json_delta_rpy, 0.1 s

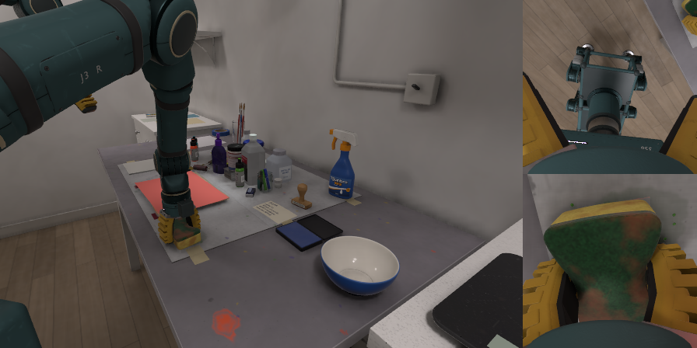R 568 -166 17, 0 0 -100, 81 -59 0, 49. L 516 49 327, 0 0 -100, 0 -100 0, 87. Camera -16 -501 427, 91 19 -36, 21 -98 0

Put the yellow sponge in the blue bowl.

{"right": {"position": {"x": 6.4, "y": 1.8, "z": 0.0}, "grip": 0.53}}
